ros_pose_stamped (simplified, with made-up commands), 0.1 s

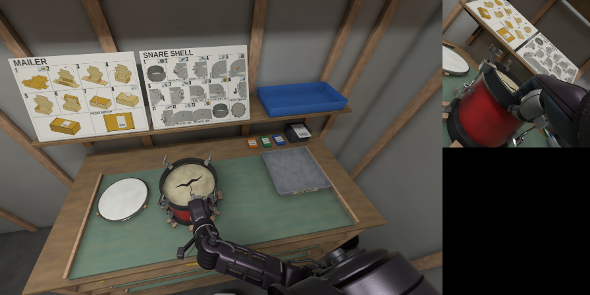R 433 -51 170, 54 -3 -84, 84 -4 54, 10, tips 13 31 104, 18 48 106, 6 60 104, -11 50 102, -23 57 92. Base. Head -22 46. Camera 124 -32 782, 65 -26 -72, -37 -93 0
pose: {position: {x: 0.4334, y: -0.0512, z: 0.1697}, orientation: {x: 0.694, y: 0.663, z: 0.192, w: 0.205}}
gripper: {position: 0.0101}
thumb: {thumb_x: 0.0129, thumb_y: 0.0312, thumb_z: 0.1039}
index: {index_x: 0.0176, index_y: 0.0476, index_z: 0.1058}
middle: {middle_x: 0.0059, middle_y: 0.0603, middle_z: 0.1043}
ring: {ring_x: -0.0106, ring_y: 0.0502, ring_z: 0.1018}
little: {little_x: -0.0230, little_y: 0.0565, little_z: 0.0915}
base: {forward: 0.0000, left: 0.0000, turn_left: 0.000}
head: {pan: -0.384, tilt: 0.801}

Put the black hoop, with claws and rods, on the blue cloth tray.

pose: {position: {x: 0.4337, y: -0.0513, z: 0.1698}, orientation: {x: 0.693, y: 0.662, z: 0.196, w: 0.208}}
gripper: {position: 0.0000}
thumb: {thumb_x: 0.0179, thumb_y: 0.0692, thumb_z: 0.0799}
index: {index_x: 0.0156, index_y: 0.0232, index_z: 0.0929}
middle: {middle_x: 0.0054, middle_y: 0.0605, middle_z: 0.1050}
ring: {ring_x: -0.0097, ring_y: 0.0454, ring_z: 0.1002}
little: {little_x: -0.0228, little_y: 0.0528, little_z: 0.0910}
base: {forward: -0.0001, left: 0.0000, turn_left: 0.000}
head: {pan: -0.382, tilt: 0.800}
